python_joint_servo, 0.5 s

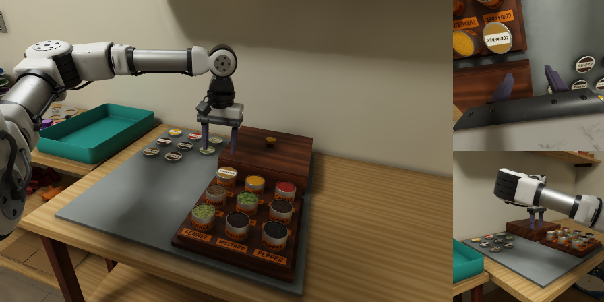R joints -34 103 85 103 76 92 105, 709 -155 966, 0 0 -100, -10 100 0, 65. Torso joints 608. Base. Camera 104 -367 1302, 84 26 -48, 32 -94 5
arm.servo_j([-0.600, 1.792, 1.487, 1.793, 1.333, 1.601, 1.839])
arm.gripper.move(0.065)
torso.move(0.608)
base.move(0.000, 0.000, 0.000)

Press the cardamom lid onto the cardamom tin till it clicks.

arm.servo_j([-0.601, 1.754, 1.543, 1.496, 1.383, 1.611, 2.022])
